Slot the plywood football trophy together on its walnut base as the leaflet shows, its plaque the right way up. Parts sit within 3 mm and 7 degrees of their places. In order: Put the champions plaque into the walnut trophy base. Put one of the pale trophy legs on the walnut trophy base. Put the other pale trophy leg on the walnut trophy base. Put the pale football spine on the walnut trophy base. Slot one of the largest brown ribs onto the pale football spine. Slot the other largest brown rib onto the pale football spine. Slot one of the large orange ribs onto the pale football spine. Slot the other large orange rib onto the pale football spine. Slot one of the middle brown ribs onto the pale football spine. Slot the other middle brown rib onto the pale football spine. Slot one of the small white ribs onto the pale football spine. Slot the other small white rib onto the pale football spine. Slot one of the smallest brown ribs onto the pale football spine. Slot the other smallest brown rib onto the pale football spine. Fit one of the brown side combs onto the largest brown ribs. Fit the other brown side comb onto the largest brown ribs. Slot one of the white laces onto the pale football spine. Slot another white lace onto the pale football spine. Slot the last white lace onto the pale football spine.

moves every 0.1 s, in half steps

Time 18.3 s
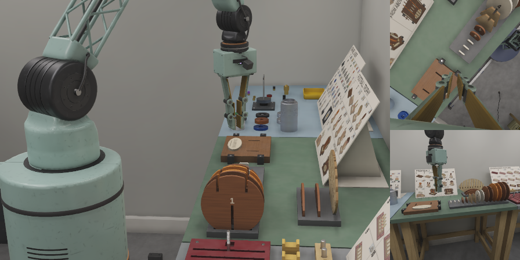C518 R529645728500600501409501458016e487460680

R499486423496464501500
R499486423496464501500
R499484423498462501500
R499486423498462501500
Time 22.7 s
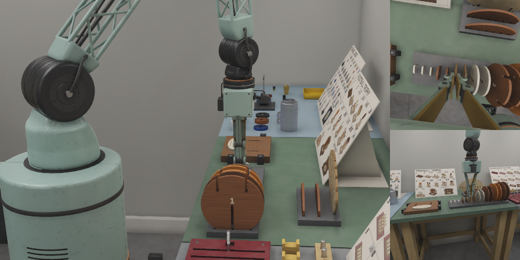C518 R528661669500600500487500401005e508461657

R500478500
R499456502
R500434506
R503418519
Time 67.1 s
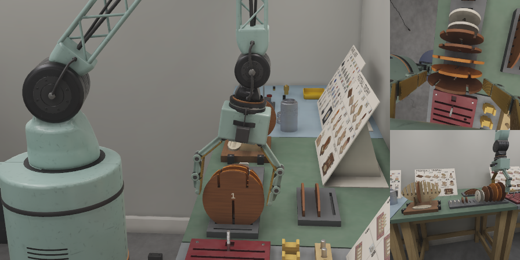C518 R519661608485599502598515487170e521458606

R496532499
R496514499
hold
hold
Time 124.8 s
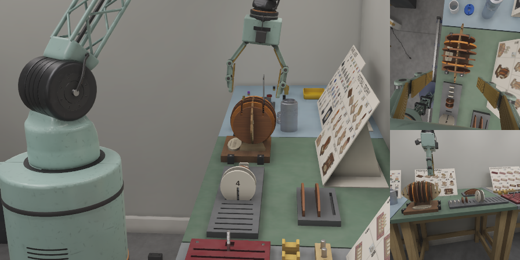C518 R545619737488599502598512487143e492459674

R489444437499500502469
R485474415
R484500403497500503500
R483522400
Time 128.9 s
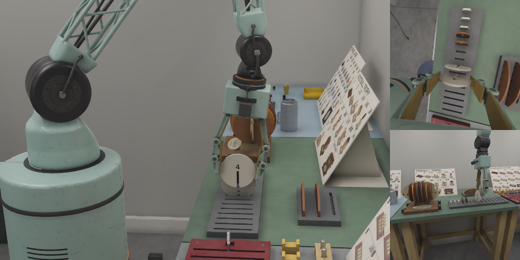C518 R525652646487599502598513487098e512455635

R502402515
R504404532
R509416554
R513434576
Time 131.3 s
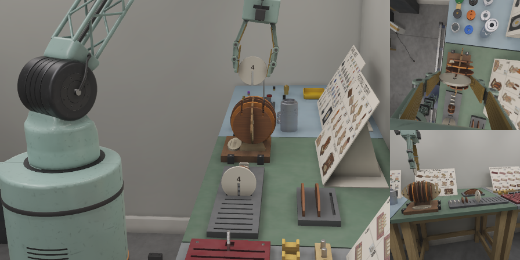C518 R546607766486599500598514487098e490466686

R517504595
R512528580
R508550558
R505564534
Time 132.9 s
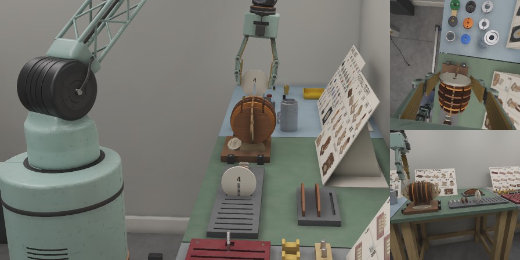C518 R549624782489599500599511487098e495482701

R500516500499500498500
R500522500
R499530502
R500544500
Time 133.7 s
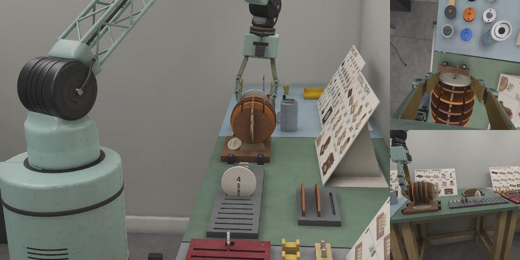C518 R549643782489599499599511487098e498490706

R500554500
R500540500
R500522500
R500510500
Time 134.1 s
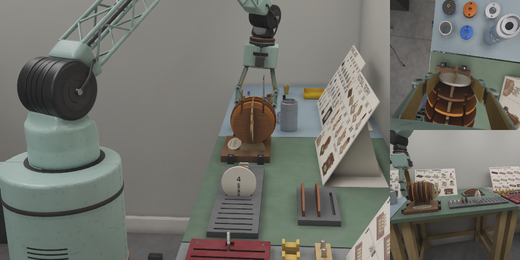C518 R549650782489599500599510487098e500495708

R500504500500500500500
hold
hold
R500500500
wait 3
R500500500500500500514
hold
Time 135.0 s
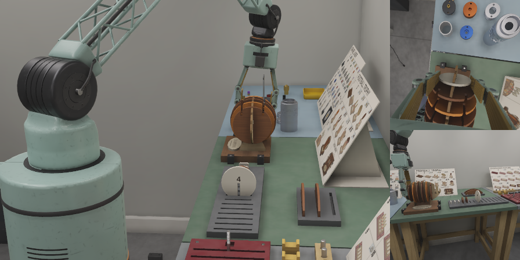C518 R549650782489599500599510487098e500494708

hold
hold
hold
hold
R500498500
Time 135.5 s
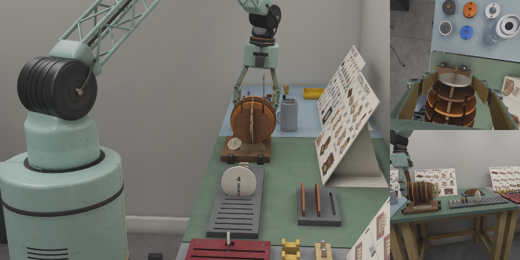C518 R549650782489599500599510487112e500495708

R501490498
R502472499
R504446499
R507422498
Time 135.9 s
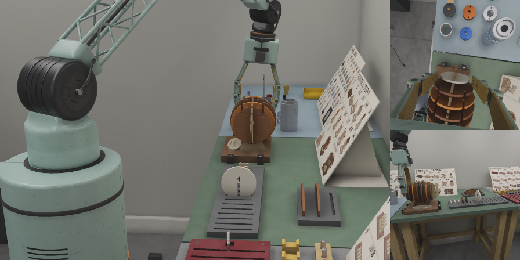C518 R549644782490599500599510487112e499491706

R507404498
R503396488
R498396475
R494410453
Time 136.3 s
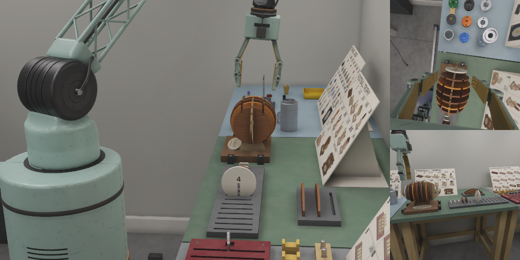C518 R550622779490600500599510487112e494479699

R490436429
R486462410499500504500
R483488398
R482508394
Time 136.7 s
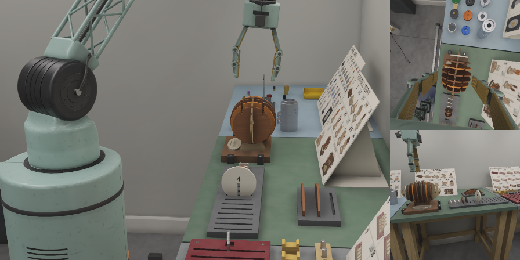C518 R547613761490599502599510487112e490465685

R482520394
R482524394
R483524392497500503500
R482524394
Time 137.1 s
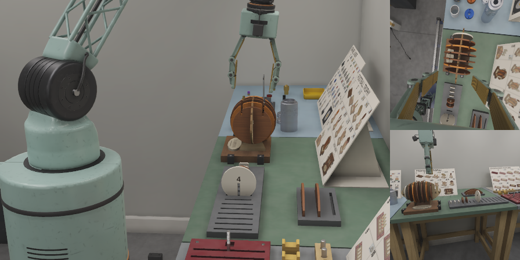C518 R543617738489599502598511487112e489456673

R482524394
R482524394495500503500
R482524394
R482524394
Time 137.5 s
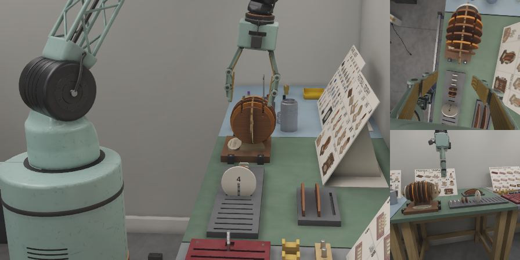C518 R539623715488599503598512487112e489451662

R482524396
R482524396
R484524397498500501500
R482524394
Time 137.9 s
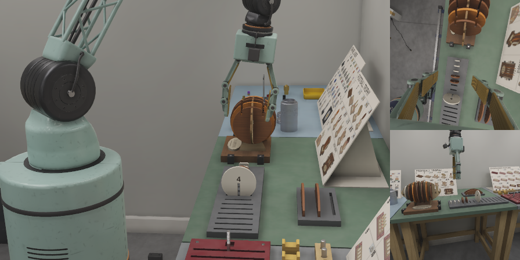C518 R535628692487599503598513487112e490447651

R482526394
R482526394495500503500
R484526397
R484536403
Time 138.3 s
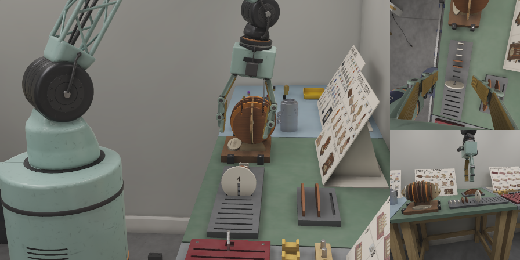C518 R531634668486599504598514487112e494445640

R485554415
R488576435
R491594463
R489600485
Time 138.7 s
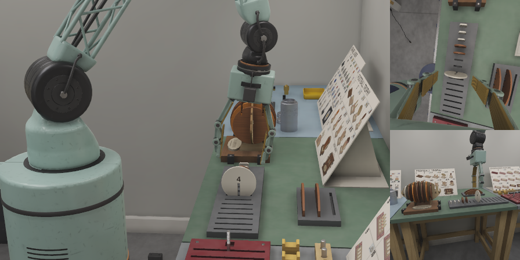C518 R528649654486599503598515486112e507453638

R491592496
R490574497
R494548500
R496526501
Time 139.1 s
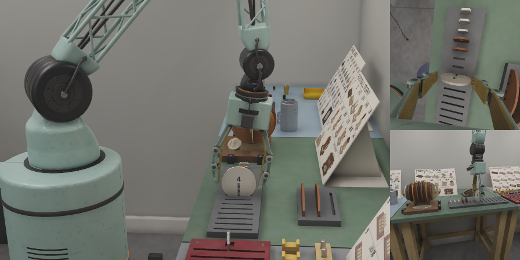C518 R526666654485599501598515486112e520465645

R498510499
hold
hold
R500500500500500500460
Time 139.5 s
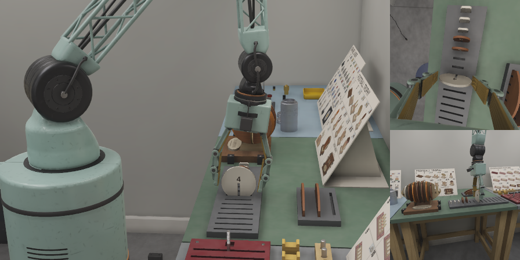C518 R526667654486599501598514486112e521466645

R500500500500500500460
R500500500500500500460
R500500500500500500460
R500500500500500500460
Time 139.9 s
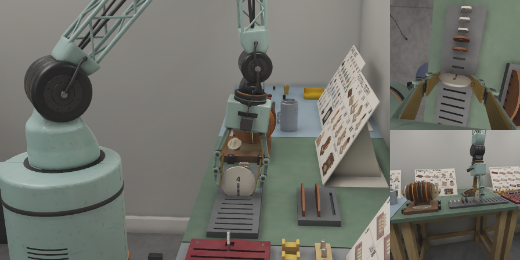C518 R526667653486599501598514486098e521466645

R500500500500500500490
R500500500500500500490
R500492500500500500490
R501482502
R501462504
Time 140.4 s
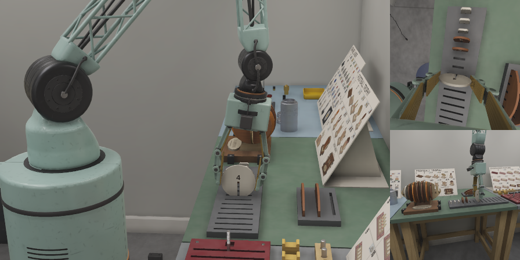C518 R526665654486599501598514486097e519465645

R502442509
R503424521
R506416539
R512422559
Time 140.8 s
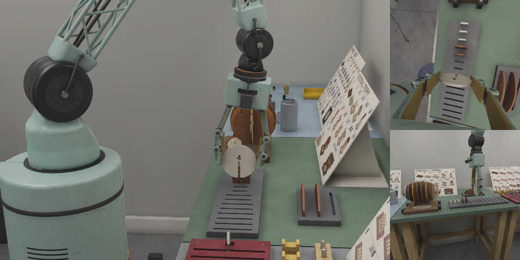C518 R527649658487599501598513486097e505453642

R515434576
R517446587
R518452589
R518452589
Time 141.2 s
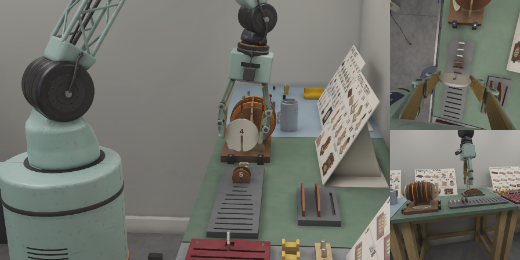C518 R530636676486599500598513486097e495448648

R518452589
R518454589
R518454591
R518454591
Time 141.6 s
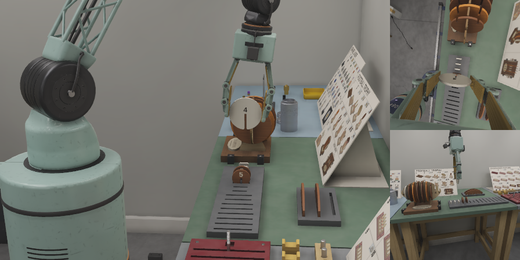C518 R535625696486599500598513486097e489447654

R518454591
R518454589
R519454592504500501500
R518458589
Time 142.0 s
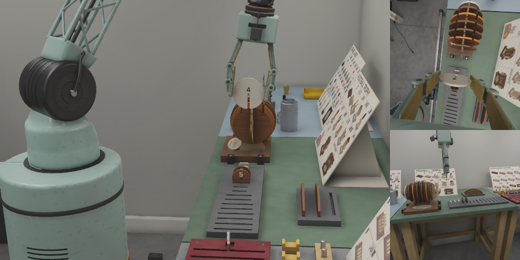C518 R539615715486599500598514486097e486448660

R517466585
R514488574
R512514559
R508542539
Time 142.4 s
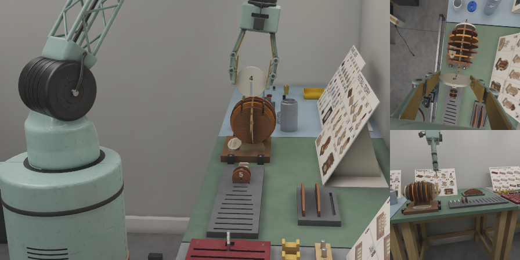C518 R542611731486599500598514487097e487453668

R503556521
R502554509
R500536500
R501518498
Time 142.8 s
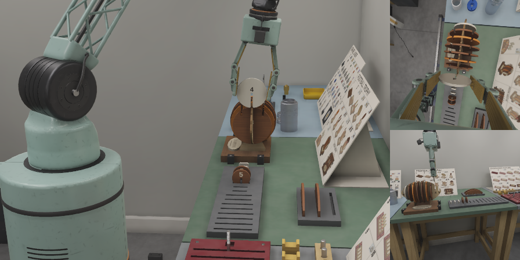C518 R542622734485599501598515487097e492458673

hold
hold
R500506500
R498514499
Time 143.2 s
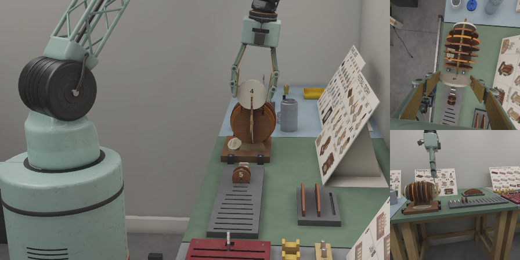C518 R542623734486599501598514487097e492458673

R498520499
R498522499501502498500
R500528500
R500536500
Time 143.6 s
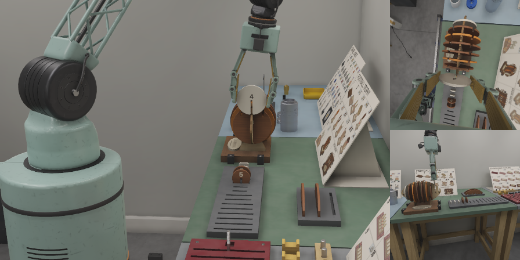C518 R542628734487599502598514486097e493460675

R500546500
R500554500
R500558500
R500560500
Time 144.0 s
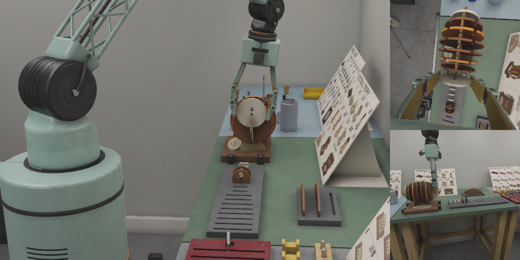C518 R542639734486599501598514486097e498466679

R498554499
R500550500
R500536500
R500522500
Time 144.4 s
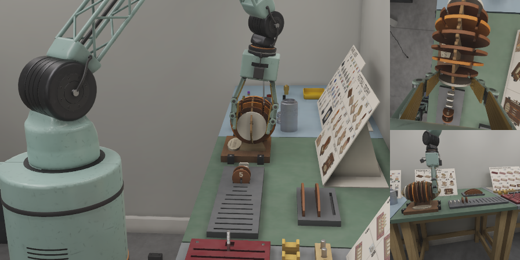C518 R542650734486599502598514486097e502472683

R501508498
hold
R500502500
hold
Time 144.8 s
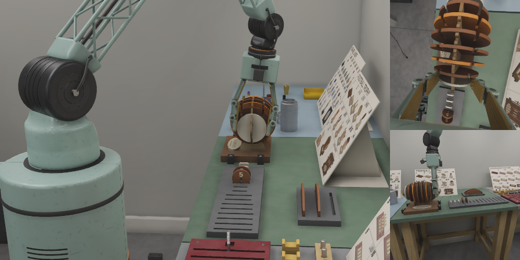C518 R542651734487599502598513486098e502472683

R500500500
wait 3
R500500500500500500514
hold
hold
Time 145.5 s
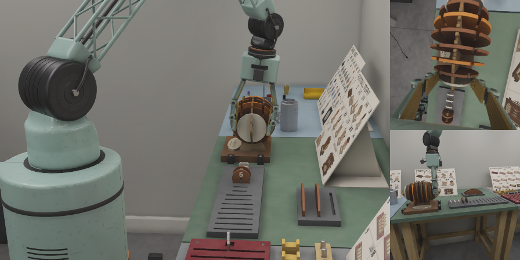C518 R542651734487599502598513486107e502472683

hold
hold
R502492501
R504482501
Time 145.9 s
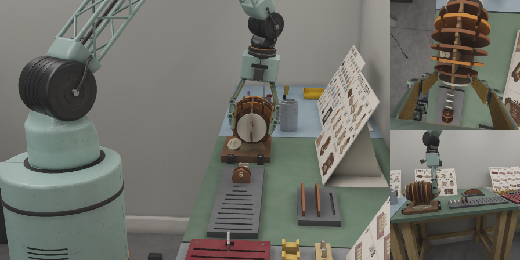C518 R542650734487599502598513486112e502472683

R504460499
R507438498
R507416496
R505404495
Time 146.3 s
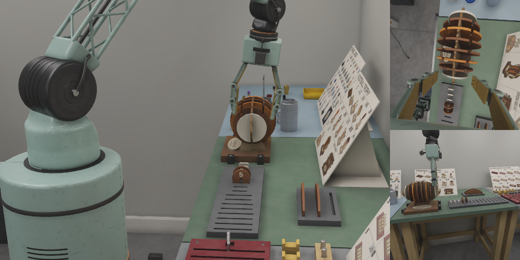C518 R544634733487599502598513486112e498465678

R500414484
R495434470
R492468452
R484498434497498503460
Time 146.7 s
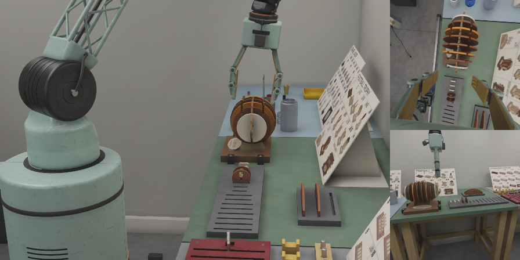C518 R542623725487599502598513486112e491455669

R481528421497498503460
R483546415499500502460
R479556412499500502461
R480558410
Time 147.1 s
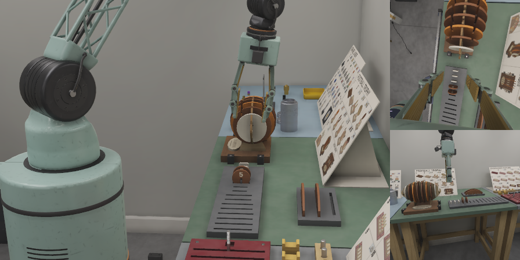C518 R538633706486599503598514487070e494454662

R479556412
R481554414
R481556414
R481560414
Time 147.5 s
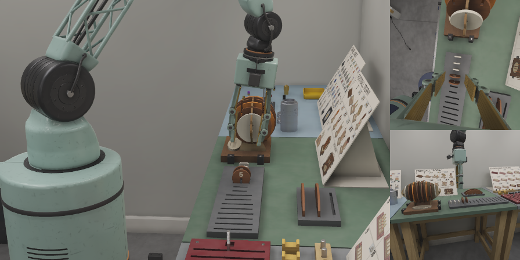C518 R534646687486599503598515487066e501456657

R482570427
R484582444
R485582469
R487574488
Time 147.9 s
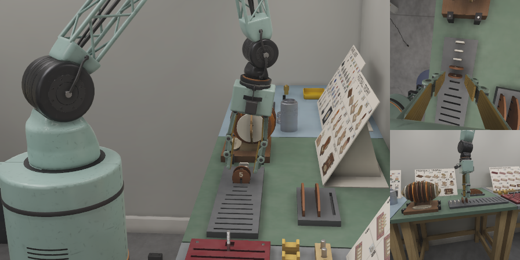C518 R530663677485599503598515486066e513465657

R492556500
R496536501
R498516499
R498504499
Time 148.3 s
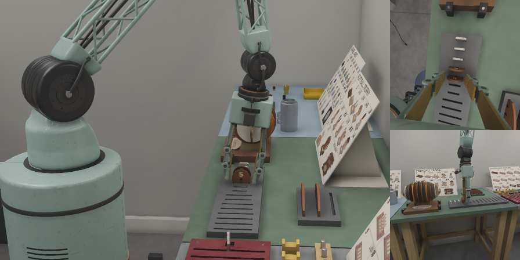C518 R529670677485599502598515487066e518472661

hold
hold
hold
R500500500500500500460
R500500500500500500460
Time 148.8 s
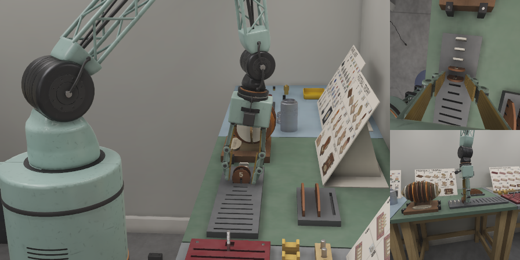C518 R529670677486599502598514487066e518471661

R500500500500500500460
R500500500500500500460
R500500500500500500460
R500500500500500500490
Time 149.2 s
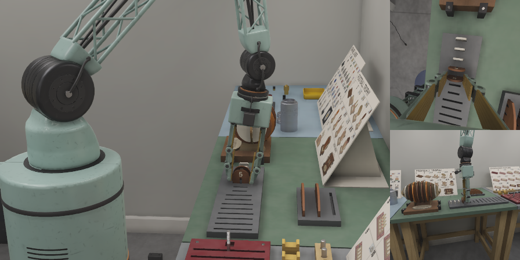C518 R529670677486599502598514487053e518471661

R500500500500500500490
R500492500500500500490
R500480500
R500458500
R501438502
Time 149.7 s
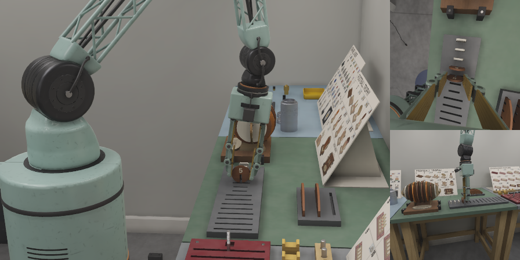C518 R529665677486599502598514487053e515467659

R503420513
R503410528
R508412548
R512422565
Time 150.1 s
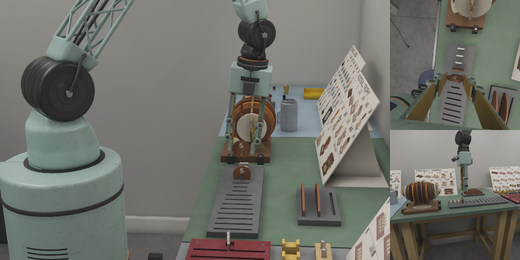C518 R530646683487599502598513486053e501455655

R516440583
R516452591
R517462595
R518464598
